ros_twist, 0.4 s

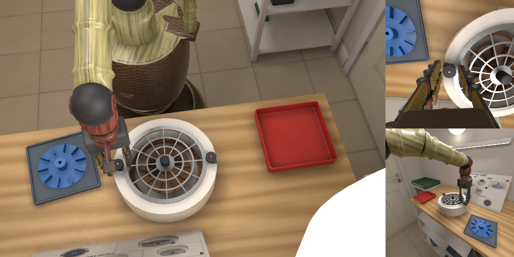R 616 179 115, 0 0 -100, -50 87 0, 36. Camera 942 459 1025, -45 -12 -88, -25 97 0

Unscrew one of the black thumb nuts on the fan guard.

twist: {linear: {x: -0.001, y: -0.001, z: 0.000}, angular: {x: 0.00, y: 0.00, z: 0.00}}
gripper: {position: 0.019}
